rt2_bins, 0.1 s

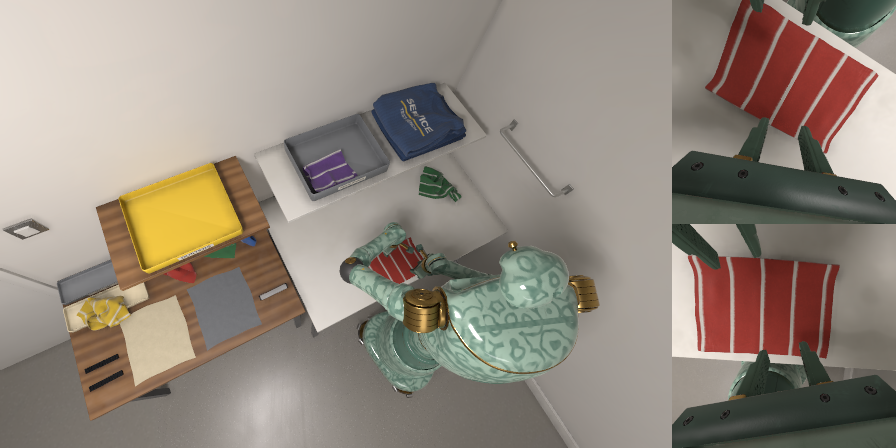R 295 48 830, 23 10 -97, 61 -79 6, 42. L 383 155 831, -3 -13 -99, -61 79 -8, 42. Base. Camera -96 577 2344, 38 -11 -92, -11 -99 7

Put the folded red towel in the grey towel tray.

0 128 128 128 128 127 126 157 128 128 128 128 129 127 157 128 128 128
